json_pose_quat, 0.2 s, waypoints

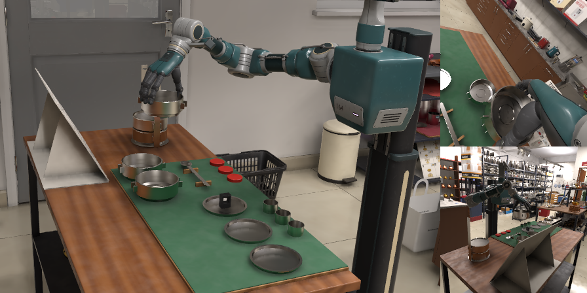R 551 -281 261, 5 2 -100, 88 47 5, 96, tips 15 -19 119, 22 114 120, 4 115 121, -13 112 119, -27 103 103. Base. Camera 1129 1317 737, -41 -85 -34, -91 41 5
{"arm": {"position": [0.551, -0.281, 0.261], "rotation": [0.015, 0.516, 0.856, 0.023], "gripper": 0.096, "thumb": [0.015, -0.019, 0.119], "index": [0.022, 0.114, 0.120], "middle": [0.004, 0.115, 0.121], "ring": [-0.013, 0.112, 0.119], "little": [-0.027, 0.103, 0.103]}, "base": [0.000, 0.000, 0.000]}

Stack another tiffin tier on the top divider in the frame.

{"arm": {"position": [0.541, -0.330, 0.284], "rotation": [0.019, 0.568, 0.823, 0.018], "thumb": [0.013, 0.003, 0.124], "index": [0.020, 0.097, 0.125], "middle": [0.005, 0.106, 0.123], "ring": [-0.012, 0.105, 0.121], "little": [-0.028, 0.106, 0.101]}}
